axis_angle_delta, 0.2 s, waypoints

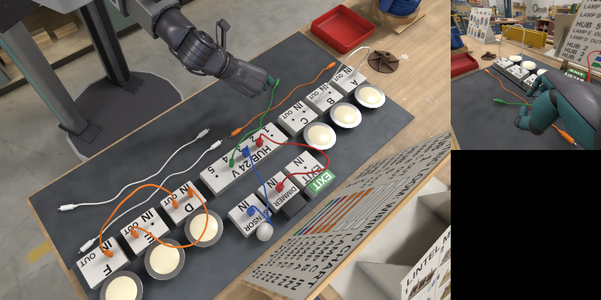R 679 -26 102, -2 55 -84, 100 1 -1, 8, tips 18 29 104, 18 67 105, 7 36 87, -8 32 78, -18 32 70. Base. Camera 880 -593 769, -23 43 -87, 88 48 1

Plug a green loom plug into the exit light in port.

position: 1.6 4.4 -2.4; rotation: -0.27 -0.17 0.95 3.8; gripper: 0.8; thumb: 0.0 -0.1 0.0; index: 0.0 0.0 0.0; middle: -0.1 0.0 0.0; ring: 0.0 0.0 0.0; little: 0.0 0.0 0.1
base: 0.0 0.0 0.0
